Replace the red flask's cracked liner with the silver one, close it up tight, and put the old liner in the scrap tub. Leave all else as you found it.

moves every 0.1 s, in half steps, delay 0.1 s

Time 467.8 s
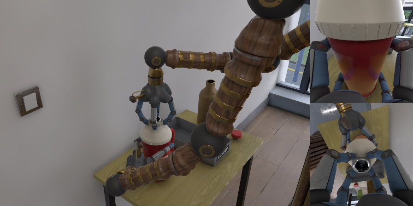C530 R498672514500600500514500599053t500464678i537497678m503536678r465503678e603605518 L498715513551518584567430474165t500593680i590495680m506409680r412506680e539635432

R502496499498514501500 Lt504467501
R503496500498514501500 Lt504467501
R503496500500514500500i456505472m492458473r542491473 Lt504467501
R502496499500514500500 Lt504467501
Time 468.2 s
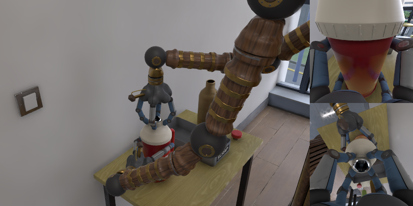C530 R498672514500600500521500598053t500463678i537497678m503536678r465503678e603605518 L498715513552518584567431474165t500593680i590495680m506409680r412505680e538635432

R502496499500514500500i457507472r542490473 Lt504467501
R502496499500516500500 Lt504467501
R502496499500516500500i456508472m490459473r542489473 Lt504467501
R503496500500516500500 Lt504467501
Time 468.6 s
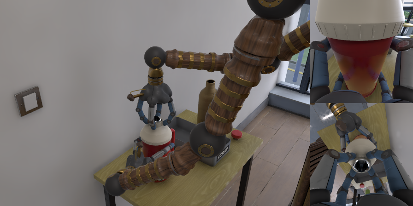C530 R498672513500600500528500596052t500464678i537496678m504536678r465503678e603606517 L498715513552518583567430473165t500593680i590495680m506409680r412505680e538635432

R503496500498516501500t501529484i457510472m488459473r542487472 Lt504467501
R502496499500516500500 Lt504467501
R502496499501518502500t501529484i457512473m487459474r542485473 Lt504467501
R503498500498498501500 L502498499500500500500t504467501
